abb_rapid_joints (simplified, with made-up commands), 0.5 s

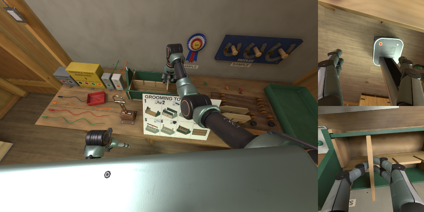R joints 48 -13 53 -6 -100 -70, 644 -99 165, 3 6 -100, 19 98 7, 3, tips 0 -11 145, 12 9 146, -12 9 146. L joints -31 6 128 5 -96 94, 251 255 28, 0 0 -100, 0 -100 0, 126, tips 0 75 145, 12 -74 147, -12 -74 147. Torso joints 837. Base. Camera 119 -3 742, 50 -3 -87, -6 -100 0
T_ROB_R: MoveAbsJ [48.4,-13.3,53.2,-5.6,-99.8,-69.9], v10, fine, tool0;
T_ROB_R: g_MoveTo 3.0;
T_ROB_R: Set_thumb [0.0,-11.0,144.9];
T_ROB_R: Set_index [11.5,8.8,146.0];
T_ROB_R: Set_middle [-11.5,9.3,146.1];
T_ROB_L: MoveAbsJ [-30.8,6.3,127.5,5.3,-96.4,93.8], v10, fine, tool0;
T_ROB_L: g_MoveTo 126.1;
T_ROB_L: Set_thumb [0.0,75.1,145.5];
T_ROB_L: Set_index [11.5,-74.1,146.5];
T_ROB_L: Set_middle [-11.5,-74.1,146.5];
Set_torso [836.9];
Set_base [0.0,0.0,0.0];

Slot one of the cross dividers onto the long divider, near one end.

T_ROB_R: MoveAbsJ [48.1,-12.4,42.3,-4.9,-88.4,-69.6], v150, fine, tool0;
T_ROB_R: g_MoveTo 0.0;
T_ROB_R: Set_thumb [0.0,9.1,134.7];
T_ROB_R: Set_index [11.5,-9.0,137.2];
T_ROB_R: Set_middle [-11.5,-6.8,138.4];
Set_base [-0.1,0.0,0.0];
